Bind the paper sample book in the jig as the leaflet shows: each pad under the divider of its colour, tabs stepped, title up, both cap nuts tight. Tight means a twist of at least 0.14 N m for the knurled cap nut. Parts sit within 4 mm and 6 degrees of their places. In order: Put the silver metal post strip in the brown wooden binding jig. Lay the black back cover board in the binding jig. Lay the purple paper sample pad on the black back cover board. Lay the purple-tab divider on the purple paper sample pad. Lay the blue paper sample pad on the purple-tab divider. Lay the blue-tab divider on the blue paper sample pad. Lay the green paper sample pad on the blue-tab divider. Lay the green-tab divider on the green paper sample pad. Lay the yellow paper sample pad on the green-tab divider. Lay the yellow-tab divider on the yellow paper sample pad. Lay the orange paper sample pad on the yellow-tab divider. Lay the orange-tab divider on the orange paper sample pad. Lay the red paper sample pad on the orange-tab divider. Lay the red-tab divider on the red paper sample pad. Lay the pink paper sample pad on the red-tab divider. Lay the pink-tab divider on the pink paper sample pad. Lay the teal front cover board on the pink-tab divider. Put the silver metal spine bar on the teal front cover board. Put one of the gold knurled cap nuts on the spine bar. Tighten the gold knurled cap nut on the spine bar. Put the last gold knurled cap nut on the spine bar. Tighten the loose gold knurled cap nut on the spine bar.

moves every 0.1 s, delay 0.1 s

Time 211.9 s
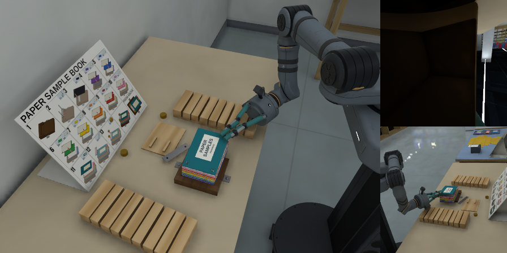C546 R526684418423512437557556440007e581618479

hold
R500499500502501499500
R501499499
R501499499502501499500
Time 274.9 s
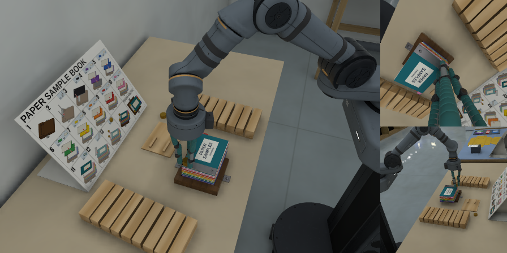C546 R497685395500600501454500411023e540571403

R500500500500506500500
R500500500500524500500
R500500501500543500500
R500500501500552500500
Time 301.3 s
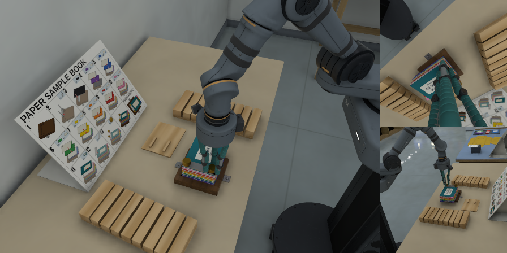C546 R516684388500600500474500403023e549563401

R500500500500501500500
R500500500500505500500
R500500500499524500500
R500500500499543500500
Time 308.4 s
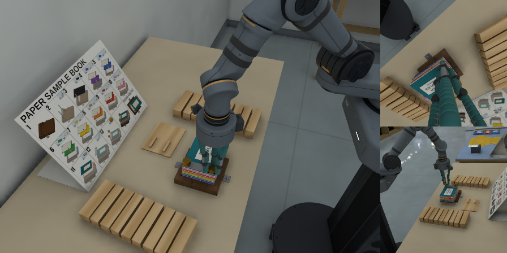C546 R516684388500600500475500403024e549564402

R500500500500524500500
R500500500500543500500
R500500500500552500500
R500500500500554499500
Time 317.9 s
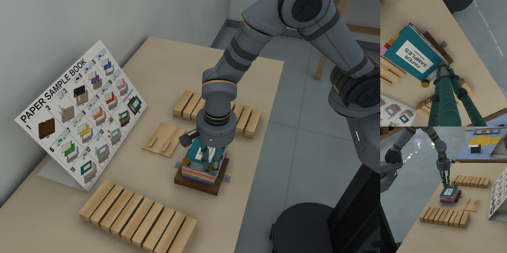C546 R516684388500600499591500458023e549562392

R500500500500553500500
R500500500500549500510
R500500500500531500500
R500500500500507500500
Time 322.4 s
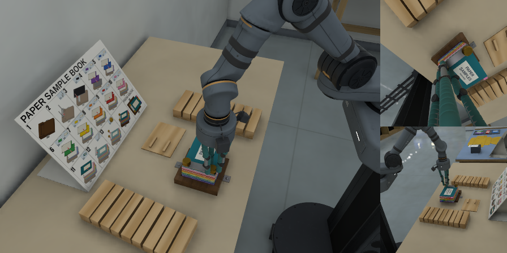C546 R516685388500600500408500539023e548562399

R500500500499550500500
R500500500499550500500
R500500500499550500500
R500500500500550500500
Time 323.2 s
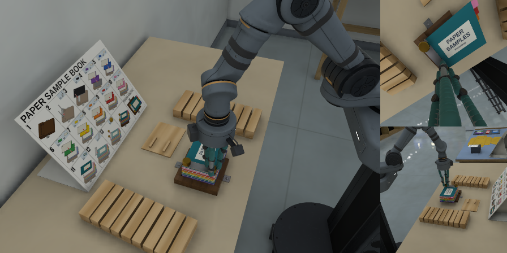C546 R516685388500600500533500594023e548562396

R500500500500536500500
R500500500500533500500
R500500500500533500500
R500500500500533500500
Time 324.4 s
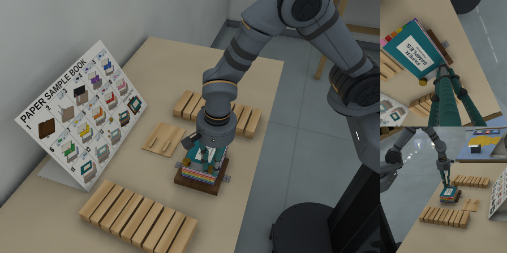C546 R516685388500600499599500487024e549562393

hold
hold
R500500500500503500500
R500500500500508500500
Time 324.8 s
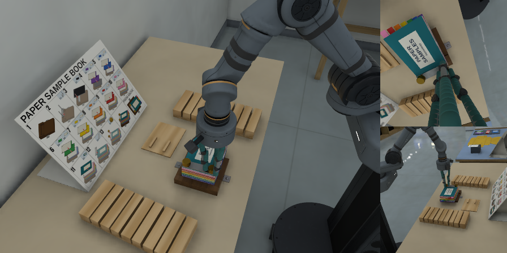C546 R516685388500600499600500494023e549562393

R500500500500511500500
R500500500500511500500
R500500500500511500500
R500500500500511500500
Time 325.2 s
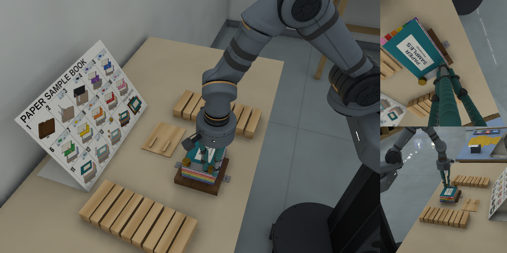C546 R516685388499600499598500480023e549562392

R501500501500508500500
hold
hold
R500500500500501499512
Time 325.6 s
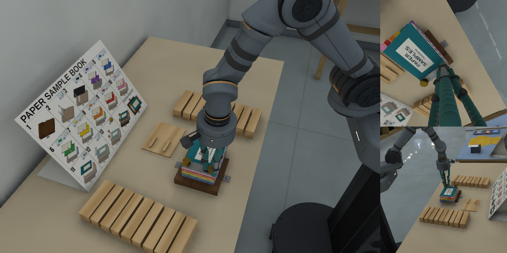C546 R516685388499600499596501472023e549562392

hold
hold
hold
R500498500
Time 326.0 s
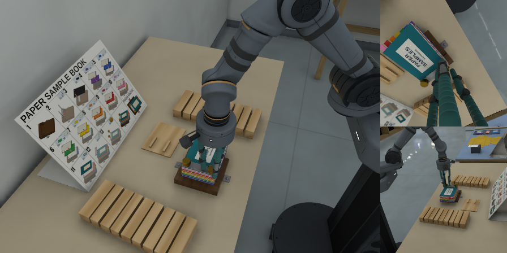C546 R516685388500600499596500471035e549562392

R500491500
R500482500500500500540
R500470500500500500540
R500459500500500500540
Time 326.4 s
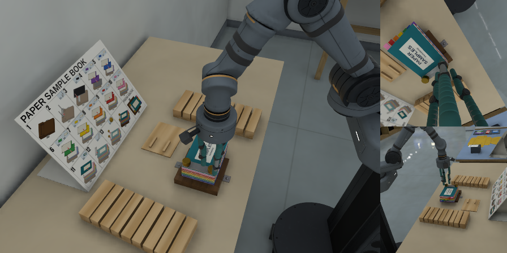C546 R516679388500600499596500471037e551560393

R500452500500500500537
R500451500
R500462501
R500475501
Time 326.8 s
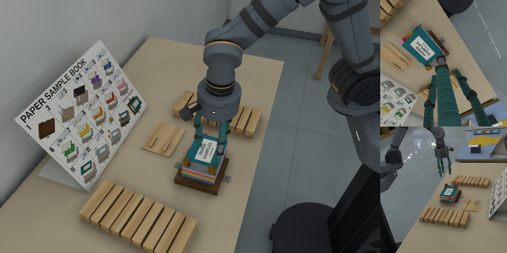C546 R516659388499600499596501471069e563551394

R500489500
R500497499
hold
hold
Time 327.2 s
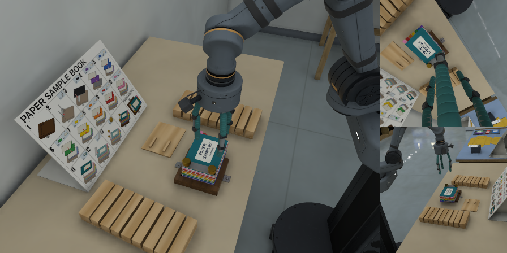C546 R516655388499600499596500471076e566550395

hold
hold
hold
hold
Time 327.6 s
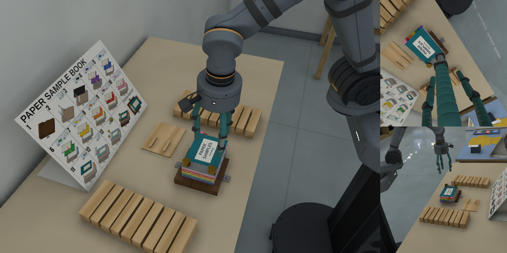C546 R516655388500600499596500471076e566550395

hold
hold
hold
hold
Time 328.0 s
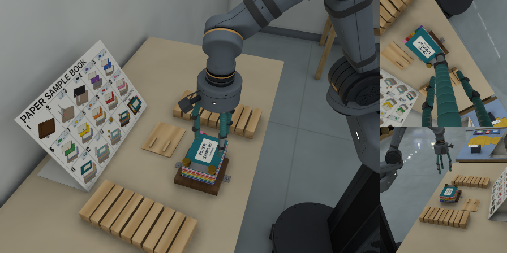C546 R516655388500600499596500471076e566550395

done
